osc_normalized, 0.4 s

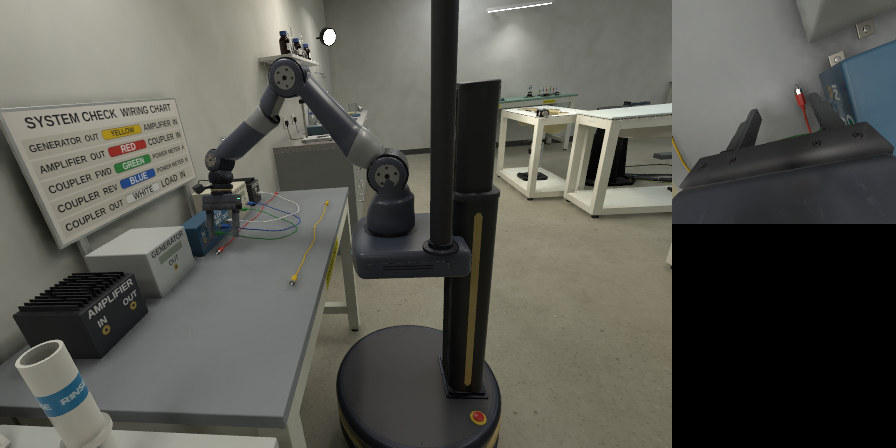R 577 38 65, 2 34 -94, 100 -8 0, 72. Base. Camera 80 922 444, 15 -91 -38, -99 -11 -10

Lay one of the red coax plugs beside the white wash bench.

[0.017, 0.011, -0.184, -0.004, -0.009, 0.077, -0.16, 0.000, 0.000, 0.000]
